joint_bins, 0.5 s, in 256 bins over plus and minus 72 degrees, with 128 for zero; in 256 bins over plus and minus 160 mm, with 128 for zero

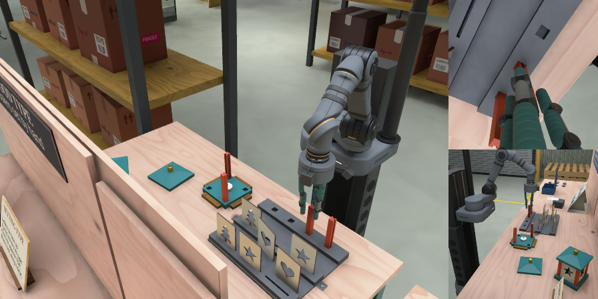R joints -66 54 17 109 -17 64 10, 440 212 118, -1 0 -100, -26 -96 1, 33. Torso joints 729. Base. Camera 1196 726 914, -53 -65 -54, -76 64 -3

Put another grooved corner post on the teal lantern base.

128 128 129 128 128 127 129 13 128 128 128 128
